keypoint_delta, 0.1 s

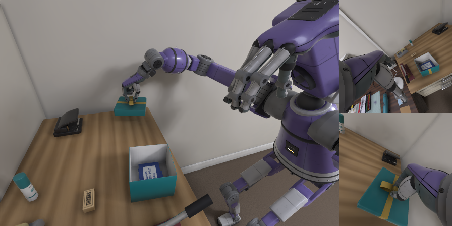R -158 344 666, 0 100 -1, -100 0 -5, 2, tips 15 34 124, 16 59 125, 7 44 68, -10 40 59. L 161 97 240, 0 100 0, 93 0 37, 96, tips 15 12 123, 21 -106 124, 4 -106 125, -13 -107 122. Camera 465, 4 52 86, 100 -8 0

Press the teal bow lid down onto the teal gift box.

R511463469496500504505500502t502518494i503484493m500500498r500501498 L500500500
